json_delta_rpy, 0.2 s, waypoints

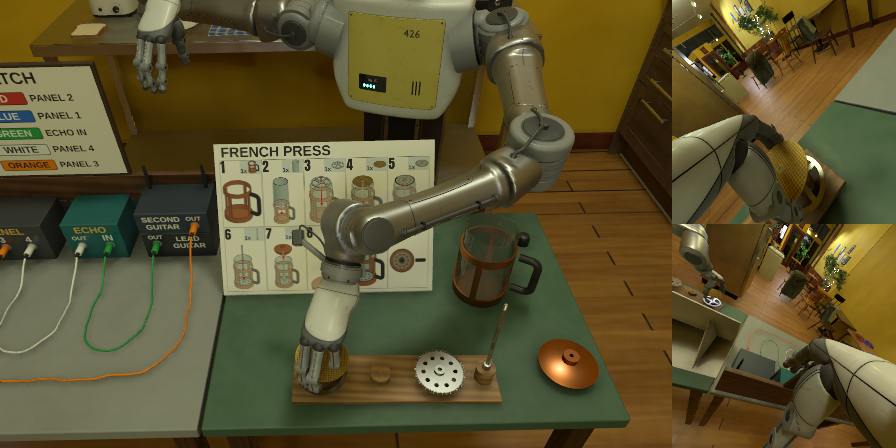R 382 -412 325, 0 0 -100, 100 0 0, 104, tips 9 -10 133, 25 112 135, 7 113 135, -11 113 131. L 791 38 72, 2 0 -100, -100 0 -2, 77, tips 11 -4 133, 26 -99 135, 7 -97 135, -11 -44 70. Base. Camera 1242 217 803, -71 -23 -67, -30 95 -2

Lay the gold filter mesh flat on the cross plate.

{"right": {"position": {"x": 0.3, "y": -0.5, "z": -0.3}, "rotation": {"roll": 0.0, "pitch": -0.1, "yaw": 0.0}}, "left": {"position": {"x": -2.3, "y": 1.8, "z": -15.7}, "rotation": {"roll": 0.2, "pitch": 0.2, "yaw": 0.0}, "grip": 0.73, "thumb": {"thumb_x": -1.0, "thumb_y": -0.9, "thumb_z": 0.1}, "index": {"index_x": 0.2, "index_y": 1.3, "index_z": 1.1}, "middle": {"middle_x": 0.0, "middle_y": 0.2, "middle_z": 0.0}, "ring": {"ring_x": 0.0, "ring_y": 0.0, "ring_z": -0.7}}, "base": {"forward": 0.4, "left": -0.6, "turn_left": -0.1}}
